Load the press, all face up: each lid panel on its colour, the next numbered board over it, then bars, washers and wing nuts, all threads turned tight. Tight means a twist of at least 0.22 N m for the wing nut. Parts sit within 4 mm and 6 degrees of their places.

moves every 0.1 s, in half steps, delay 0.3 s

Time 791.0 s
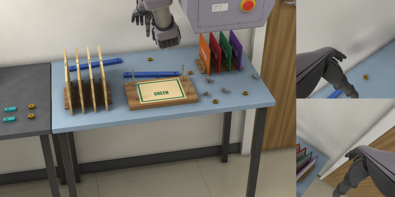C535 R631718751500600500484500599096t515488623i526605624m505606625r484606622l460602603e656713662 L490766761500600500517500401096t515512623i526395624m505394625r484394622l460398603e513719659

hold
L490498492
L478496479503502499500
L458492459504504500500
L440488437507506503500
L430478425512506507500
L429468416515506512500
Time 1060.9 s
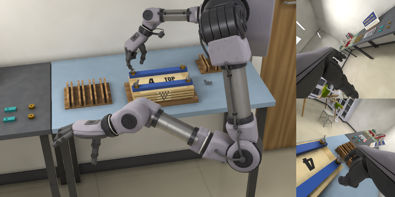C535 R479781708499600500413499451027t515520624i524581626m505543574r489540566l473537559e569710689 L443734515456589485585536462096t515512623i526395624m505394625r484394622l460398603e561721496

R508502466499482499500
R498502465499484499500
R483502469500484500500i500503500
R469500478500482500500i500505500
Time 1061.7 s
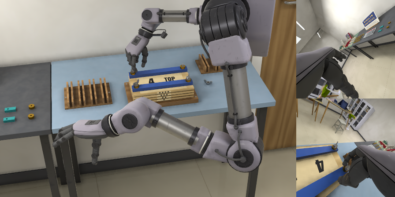C535 R481781700499600500429499430021t515520624i522569625m505543574r489540566l473537559e567712686 L443734515456589485585536462096t515512623i526395624m505394625r484394622l460398603e561721497

R488500533501484499500
R493500535503484500500
R503500534503484500500i500498500
R516500530501484499500i499496500
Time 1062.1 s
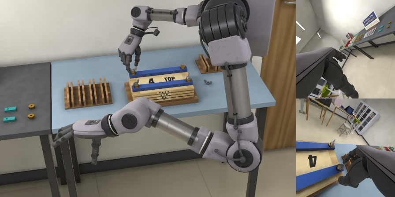C535 R475781704499600499439499421025t515520624i523576626m505543574r489540566l473537559e554711686 L443734515456589485585536462096t515512623i526395624m505394625r484394622l460398603e561721497

R524500515500484500500i499494499
R530500501500484500500i499493499
R528498488501484499500i499492499
R527500479501482499500i499494499
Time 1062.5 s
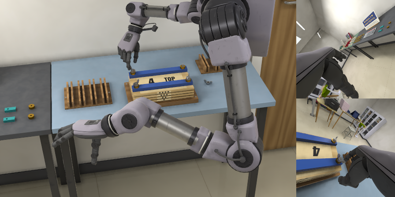C535 R475781710499600500449499414027t515520624i523580626m505543574r489540566l473537559e546708688 L443734515456589485585536462096t515512623i526395624m505394625r484394622l460398603e561721496

R522502471499482499500
R512502465499484499500
R494502463500484500500i500503501
R476502468500482500500i500505501
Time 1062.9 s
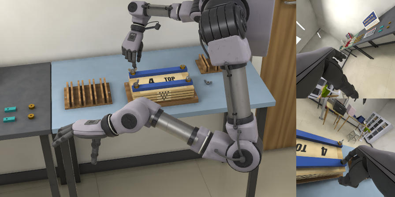C535 R480780709499600501460500408022t515519624i523571625m505543574r489540566l473537559e550708688 L443734515456589485585536462096t515512623i526395624m505394625r484394622l460398603e561721496

R463502486500482500500i500506501
R459500502500484500500i500506501
R473500507i500505501
hold
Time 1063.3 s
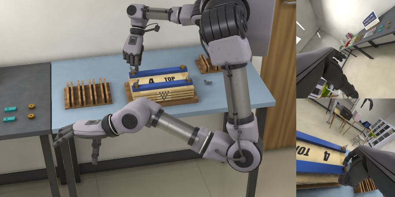C535 R480781702499600500472500404022t515520624i522569625m505543574r489540566l473537559e548711685 L443734515456589485585536462096t515512623i526395624m505394625r484394622l460398603e561721496

Ri500502500
hold
R497498500500498500500t500502500i500498500
R499490499500490500500t500506500i499494500
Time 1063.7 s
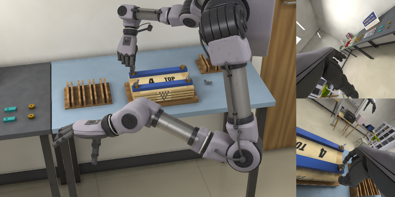C535 R475781702499600500479499402024t515520624i523575626m505543574r489540566l473537559e538709683 L443734515456589485585536462096t515512623i526395624m505394625r484394622l460398603e561721497

R499482496500482500500t500509500i499490500
R500482494500478500500t500510500i499488500
R501484490500478500500t500504500i499493500
R500490489500482500500t500504500i499495500
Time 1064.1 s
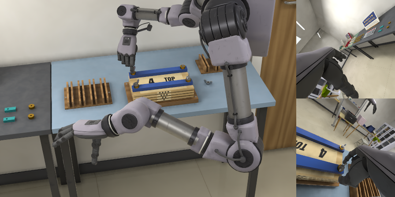C535 R475780702499600500483499401022t515522624i523574626m505543574r489540566l473537559e538709683 L443734515456589485585536462096t515512623i526395624m505394625r484394622l460398603e561721496

R500496489500488500500t501505499i500494498m500500499
R500500492500494500500t501500500i500498500m500500501
R501504496t500500501m500500501
R501512499t499499500
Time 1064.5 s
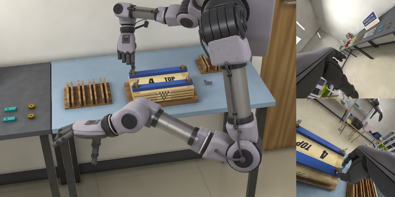C535 R475777700499600500498500400009t515530624i522564626m505543574r489540566l473537559e535709682 L443734515456589485585536462096t515512623i526395624m505394625r484394622l460398603e561721496

R501516499
R500518500m500500499
R500516500501506499500
R499510501500542500500
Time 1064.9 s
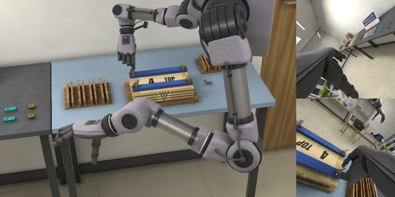C535 R475778699499600500501500400006t515531625i522562626m505543575r489540566l473537559e535709680 L443734515456589485585536462096t515512623i526395624m505394625r484394622l460398603e561721496

R499506504500580500500
R506502506499598499500t501500500
R501500504499602501500i500499499
R501500501499602501500t502500501i500498499
